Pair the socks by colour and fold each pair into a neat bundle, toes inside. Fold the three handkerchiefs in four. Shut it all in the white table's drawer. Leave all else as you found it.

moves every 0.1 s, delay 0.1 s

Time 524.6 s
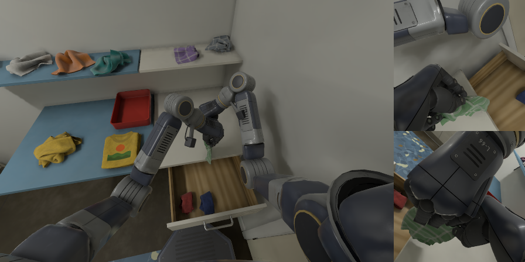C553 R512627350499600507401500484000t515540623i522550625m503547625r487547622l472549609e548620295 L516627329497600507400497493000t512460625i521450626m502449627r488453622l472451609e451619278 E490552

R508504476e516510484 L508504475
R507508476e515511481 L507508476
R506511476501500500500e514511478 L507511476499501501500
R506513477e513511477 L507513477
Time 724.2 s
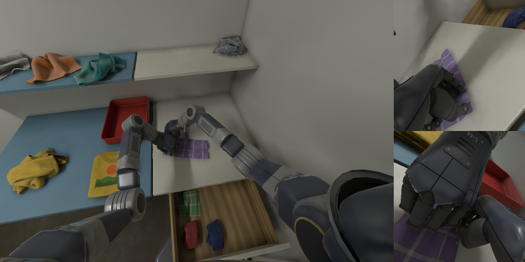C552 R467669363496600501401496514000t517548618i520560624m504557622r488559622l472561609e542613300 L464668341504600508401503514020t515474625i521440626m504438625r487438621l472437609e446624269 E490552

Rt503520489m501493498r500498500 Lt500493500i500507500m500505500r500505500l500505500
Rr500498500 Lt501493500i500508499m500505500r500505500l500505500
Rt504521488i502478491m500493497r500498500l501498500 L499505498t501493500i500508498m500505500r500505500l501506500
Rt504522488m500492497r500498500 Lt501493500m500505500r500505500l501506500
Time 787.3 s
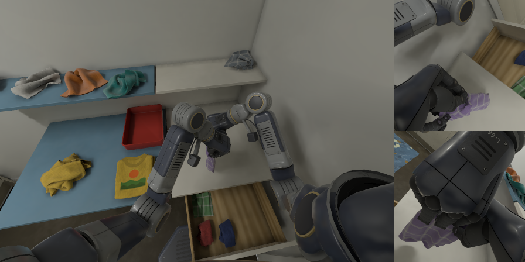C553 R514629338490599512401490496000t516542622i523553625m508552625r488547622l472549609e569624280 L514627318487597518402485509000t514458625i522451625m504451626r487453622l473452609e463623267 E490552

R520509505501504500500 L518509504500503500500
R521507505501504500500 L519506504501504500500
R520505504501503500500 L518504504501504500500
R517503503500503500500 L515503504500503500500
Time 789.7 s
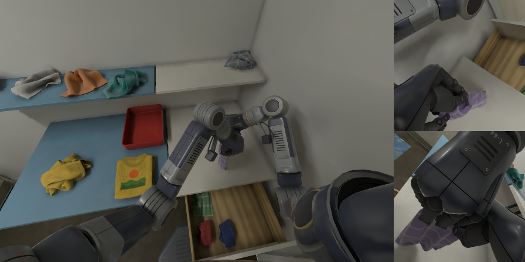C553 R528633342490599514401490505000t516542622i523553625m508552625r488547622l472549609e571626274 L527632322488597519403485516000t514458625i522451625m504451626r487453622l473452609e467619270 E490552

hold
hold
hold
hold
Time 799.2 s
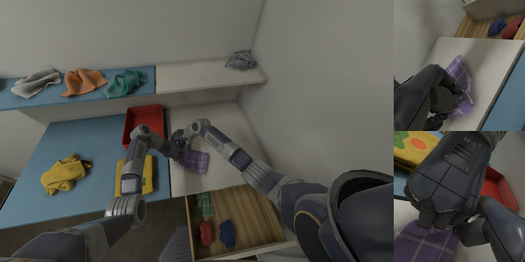C553 R474679358499600500405499530000t516542623i522553626m508552626r488547622l472549609e548621293 L470679340511598515405506530000t512453623i521455624m503448627r487453622l473452609e445626268 E490552

R503505497 L504506497
R503506497 L503506497
R502504498 L501504498
L500501498
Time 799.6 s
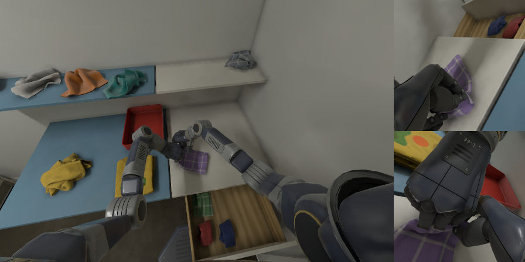C553 R475681358499600500405499530000t516542623i522553626m508552626r488547622l472549609e549622292 L471681339511598515405506530000t512453623i521455624m503448627r487453622l473452609e445626268 E490552

hold
hold
R501501497 L500501498
R503502497 L501502498
R505503497 L502503498
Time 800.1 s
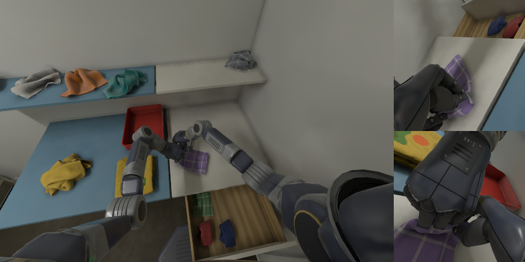C553 R476682358499600500405499530000t516542623i522553626m508552626r488547622l472549609e549622291 L471682339511598515405506530000t512453623i521455624m503448627r487453622l473452609e445626267 E490552

R505503497 L502504498
R505504496 L503504498
R506504496 L503504498
R506504497 L502504497
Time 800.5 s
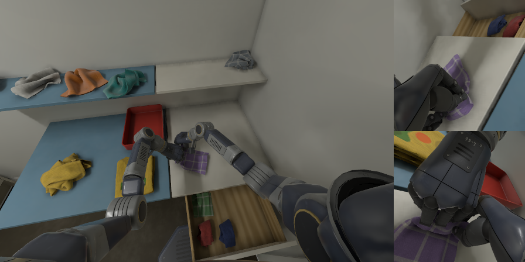C553 R478683357499600500405499530000t516542623i522553626m508552626r488547622l472549609e550623290 L472684339511598515405506530000t512453623i521455624m503448627r487453622l473452609e446626267 E490552

R505504497 L502504497
R504503497 L502503498
R503502497 L501502498
R502501498
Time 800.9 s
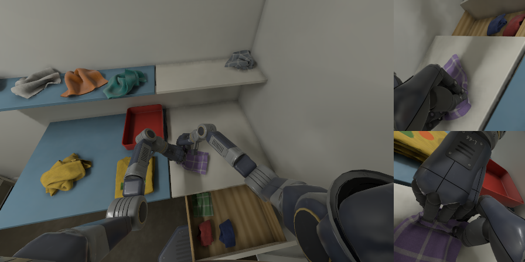C553 R480685356499600500405499530000t516542623i522553626m508552626r488547622l472549609e551624288 L474685339511598515405506530000t512453623i521455624m503448627r487453622l473452609e446626267 E490552

L500500498
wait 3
Rt504534481 Ll500499500
R498499498t502522489i498485493m496494496r499506501l498506501 L499499499t506478487i499509495m501507494r500494501l499494501
R498499499t500498499i500505499m497508500r499514501l498516501 Lt503504499i500488502m501489500r499487501l498485501
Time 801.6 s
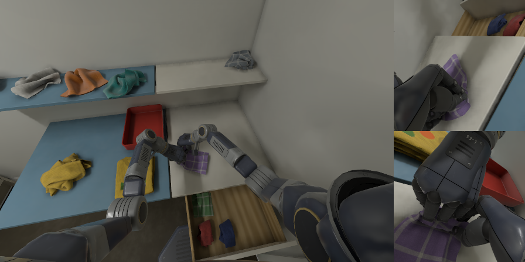C553 R481686356499600500405499530000t516542623i522553626m508552626r488547622l472549609e551624288 L474686338511598515405506530000t512453623i521455624m503448627r487453622l473451609e446626267 E490552

R498499499t499480502i499517500m498516500r499523500l500523501 Lt503524502i502473503m501477501r500477500l499479501
R498499499t499476502i498519500m499521500r500518500l501518500 L499499499t505530503i501477502m502483498r500483500l500479499
R498499499t499479502i498517499r501509499 Li501482501m501488498r501491499l501488499
R498499499t500492500i499507499m499507499r501506499l502506499 L498499498t501510500i500493499m500497498r501494499l501494499
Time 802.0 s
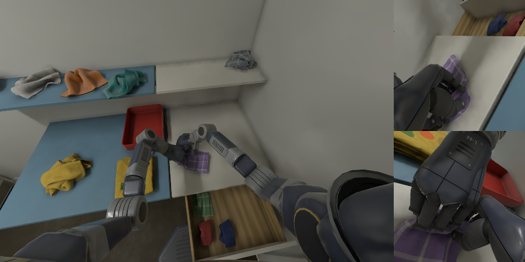C553 R480685356499600500405499530024t515528624i522567626m505566626r487568622l471570610e551624288 L474686339511598515405506530023t514470624i521434626m504430627r487433622l471431610e446626267 E490552

R498498499m499501500 L498499498
R498498499 Lt500499500r500496500
R498499499i500499500 L499499499
R498499499
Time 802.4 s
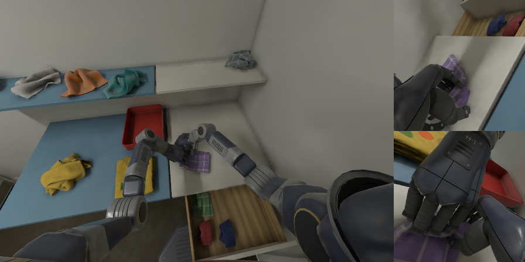C553 R480685356499600500405499530039t515520624i521574625m504573625r487573621l473576610e551624289 L473685339511598515405506530038t515480624i521427625m504427625r488427621l472425609e446626267 E490552

R498499499 L499499499
hold
R499499498
hold
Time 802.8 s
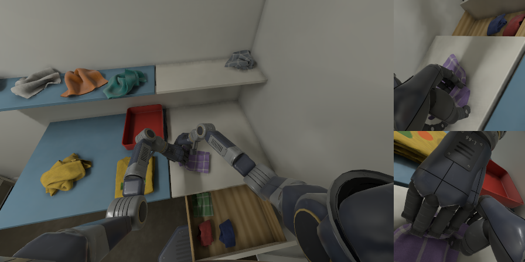C553 R479685357499600500405499530038t515520624i521573625m504573625r487574621l473576609e550623289 L473685339511598515405506530038t515480624i521427625m504427625r487426622l472425609e446626267 E490552

hold
Li500507500m500493500r500493500
Li501510500
Li501517496r500494500
Li500516495
Li499516494
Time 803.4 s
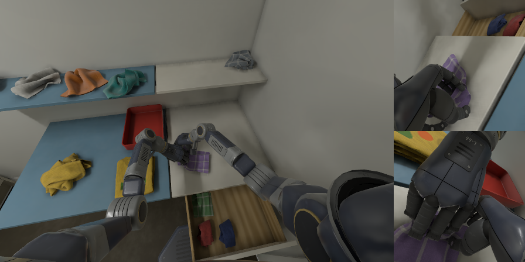C553 R479685356499600500405499530038t515520624i521573625m504573625r487574621l473576609e550623289 L473685339511598515405506530036t515480624i522438625m504420625r487420622l472425609e446626267 E490552

Li499513494
Li499510495
Li499506497
hold
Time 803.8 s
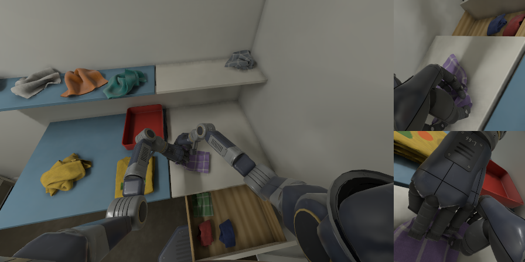C553 R479685356499600500405499530038t515520624i521573625m504573625r487574621l473576609e550624289 L473685339511598515405506530027t515480624i521456617m504420625r487419622l472425609e446626267 E490552

hold
hold
R500494499 L499493498
R500488499 L499487498
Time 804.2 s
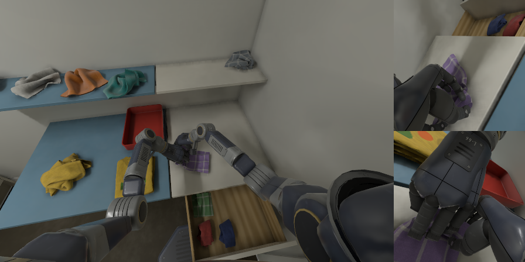C553 R479685356499600500405499530038t515520624i521573625m504573625r487574621l473576609e550623289 L473685339511598515405506530025t515479624i520459616m504420625r487419622l472425609e446626267 E490552

R499482500 L500483499
R499480500500501500500 L500481499
R500480501 L498481499498498500500
R502482501500502500500 L497483498496495501500
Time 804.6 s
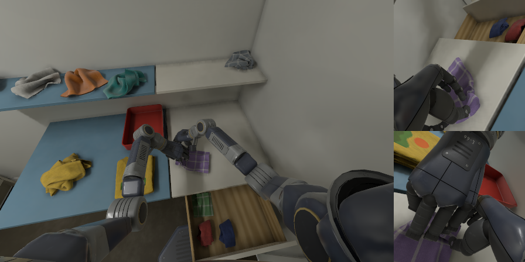C553 R479677357499600500405499531038t515520624i521573625m504573625r487574621l473576609e551623289 L473677339510598514405506530025t515479624i520459616m504420625r487419622l472425609e446626267 E490552

R506483502500503500500 L493485497496494502500
R510484503500504501500 L489487495495493502500
R515485505500504501500e509498502 L485488494494492502500
R518487506500503500500e510497502 L481489493494492503500
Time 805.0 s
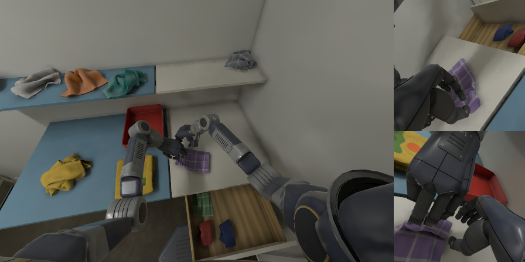C553 R482670359498600501406498535038t515520624i521573625m504573625r487574621l473576609e553623289 L470671338507599509402505521025t515479624i520459616m504420625r487419622l472425609e446627266 E490552

R522488507501503500500e510498501 L477490491495493503500
R525489507501504500500 L474492490495493502500
R526492507500503500500 L473494490495493502500
R525494507500503501500 L474496490495494502500
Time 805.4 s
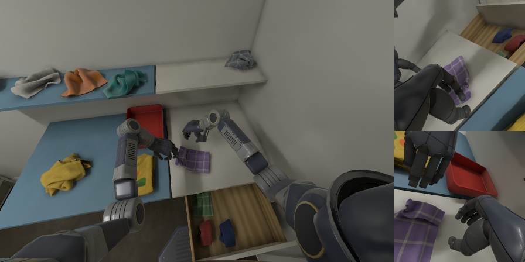C553 R492665362497600502408497540038t515520624i521573625m504573625r487574621l473576609e558623288 L461667334503600501400503510025t515479624i520459616m504420625r487419622l472425609e444627265 E490552

R522496506 L477498491496495502500
R517498505500502500500 L482499493497496501500
R509499502 L490499496
hold
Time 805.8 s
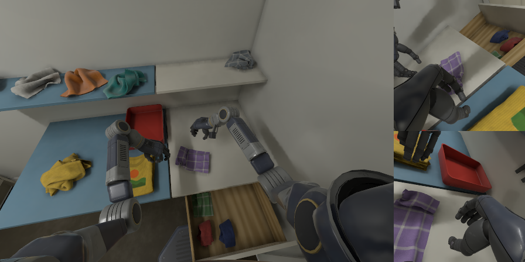C553 R502663365496600502410496543038t515520624i521573625m504573625r487574621l473576609e561623286 L451666331500600495400500501025t515479624i520459616m504420625r487419622l472425609e441628264 E490552

hold
hold
L506500500500501500500t500507500i501463509l500492500
L512501502500502500500
L518502504501504500500i501469506
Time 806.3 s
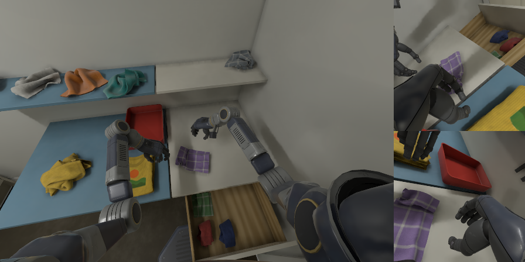C553 R502663366497600501410496543038t515520624i521573625m504573625r487574621l473576609e561623286 L450666331500600495400500501026t515480625i520458616m504420625r487419622l472425610e441628265 E490552

L522503506502504500500i500488501
L523505506502504500500
L523506505501505499500
L522508505501506499500
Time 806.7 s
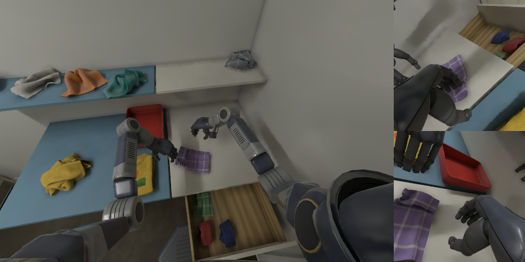C553 R502663366497600502410496543038t515520624i521573625m504573625r487574621l473576609e561623286 L459667333500600496400500506051t515486624i521421625m504420625r487419622l473417610e444627266 E490552

L520509505502505499500
L519511504502505499500
L517512503502505500500
L515512502502505500500
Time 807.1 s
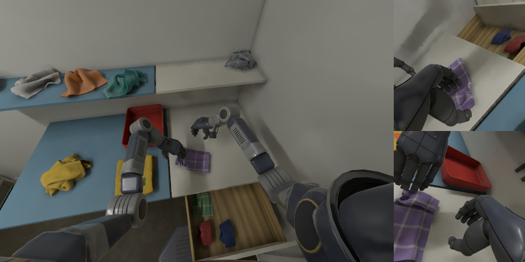C553 R502663366497600502410496543038t515520624i521573625m504573625r487574621l473576609e561623286 L470672336501600498401501516052t515486624i521420625m504420625r487419622l473417609e446625269 E490552

L513513501501504499500
L511515500501502499500
L509516500
L506514499
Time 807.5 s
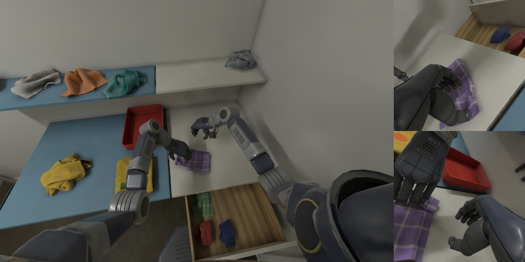C553 R502663366497600502410496543038t515520624i521573625m504573625r487574621l473576609e561623286 L476677338501600499402501521052t515486624i521420625m504420625r487419622l473417609e447624271 E490552

L503511499
L501506499
hold
hold
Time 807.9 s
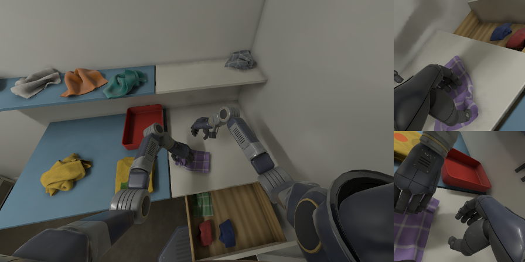C553 R502663366497600502410496543038t515520624i521573625m504573625r487574621l473576609e561623286 L478683338501600500402501522052t515486624i521420625m504420625r487419622l473417609e448623272 E490552

L499500498
hold
L499501498
L499504498
L499506499
L500506499
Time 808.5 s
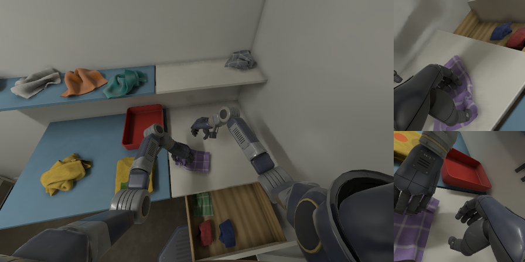C553 R502663366497600502410496543038t515520624i521573625m504573625r487574621l473576609e561623286 L478683338501600500402501522052t515486624i521420625m504420625r487419622l473417609e448624272 E490552

L500506498
L499506498
L499504499
hold
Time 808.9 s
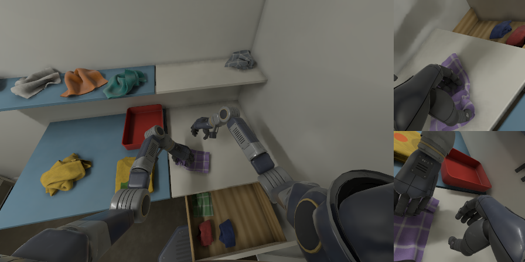C553 R502663366497600502410496543038t515520624i521573625m504573625r487574621l473576609e561623286 L478687338501600500402501522052t515486624i521420625m504420625r487419622l473417609e448623272 E490552

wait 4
L499499498
hold
hold
hold
L499500498
L499501498
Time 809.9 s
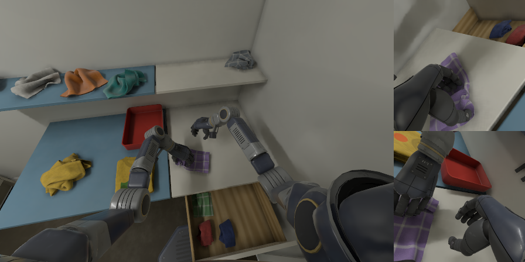C553 R502663366497600502410496543038t515520624i521573625m504573625r487574621l473576609e561623286 L478687338501600500402501522052t515486624i521420625m504420625r487419622l473417609e448623272 E490552

L500502498
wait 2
R500500499
L499502498
hold
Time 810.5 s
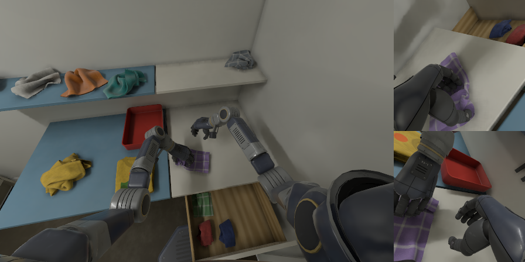C553 R502663366497600502410496543038t515520624i521573625m504573625r487574621l473576609e561623287 L478688338501600500402501521052t515487624i521420625m504420625r487419622l473417609e448623272 E490552

hold
Lt498515500i500488500m500484500r500485500l501493499
Lt497516501i500493501m500483501r501483500l501487496
Lt497515500i500494500m500482500r501485499l501487496
L499502498t498512499i500497501m500486500r500490500l500489496
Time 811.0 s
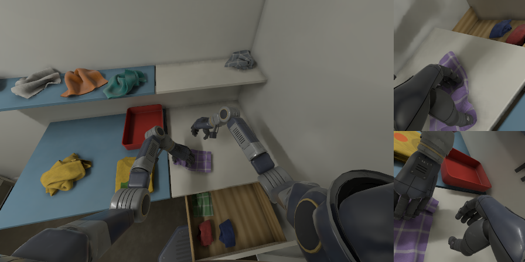C553 R502663366497600502410496543038t515520624i521573625m504573625r487574621l473576609e561623287 L478688338501600500402501521071t513496625i521412626m504408626r487408622l473410608e448623272 E490552

Lm500490499r500493500
Li500496501r500494500l499494497
Li500495500m500497500r500495500l499496498
Li500494499
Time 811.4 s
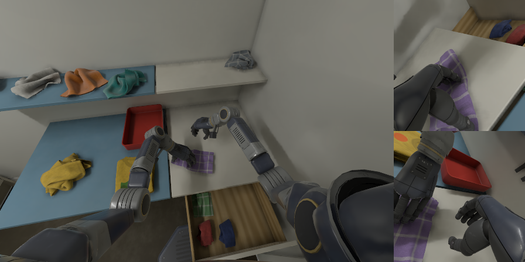C553 R502663366497600502410496543038t515520624i521573625m504573625r487574621l473576609e561623287 L478688338501600500402501522091t511507624i521408627m504395625r488397622l473399604e448623272 E490552

Li500493499
Li500494499
Li500495499
Li500494498
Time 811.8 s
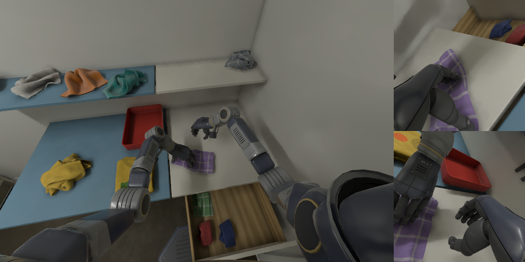C553 R502663366497600502410496543038t515520624i521573625m504573625r487574621l473576609e561623287 L478688338501600500402501521096t511508624i521401626m504394625r488393622l472396602e448623272 E490552

hold
hold
R495500499500499500500t500495500i500505500m500505500r500505500l500505500
R490501499499498500500 L499501498502501500500
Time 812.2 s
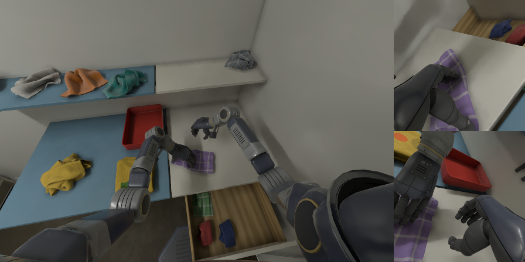C553 R502663366497600501410496543038t515520624i521573625m504573625r487574621l473576609e561623287 L478688338501600500402501521096t511508624i521395624m504394625r488393622l472396602e448623272 E490552

R485503499499497500500 L499501497503501499500i500501501
R482504498499497501500i500502500 L499501497503500499500
R481505498498496501500 L499501497504500499500i501500500
R481506497498496501500 L499500497505500499500i500499500
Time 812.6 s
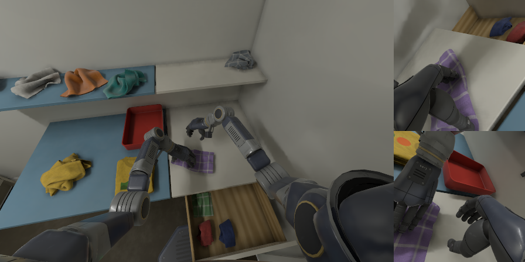C553 R497665366496600500408496540048t515515624i521578625m504578625r487578621l473581609e559622289 L478688338502600503402501522096t511508624i521395624m504394625r488393622l472396602e448624270 E490552

R481507497498496501500 L499500498505500499500
R481508496498496500500 L499500498504500499500
R482509495499496500500 L499500498503500499500
R482510495499496501500 L499500498503500499500
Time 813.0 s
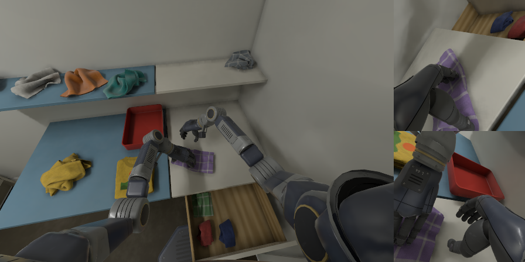C553 R487669365495600495406497533048t515515624i521578625m504578625r487578621l473581609e555620294 L478688338503599511402501522096t511508624i521394624m504394625r488393622l472396602e447627266 E490552

R482510494499495501500
R483512492500495500500
R484514491501496500500
R487514491501496501500
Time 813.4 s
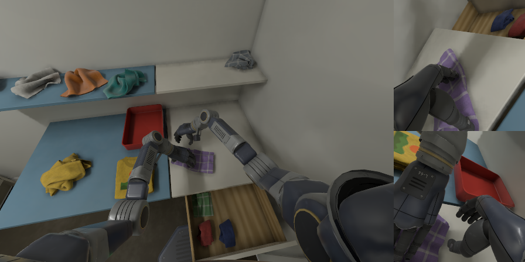C553 R481673363495600494404497527048t515515624i521578625m504578625r487578621l473581609e550618296 L478688338504599513402501522096t511508624i521394624m504394625r488393622l472396602e447627265 E490552

R491515493500496501500
R495517494
R498517496
R499516497
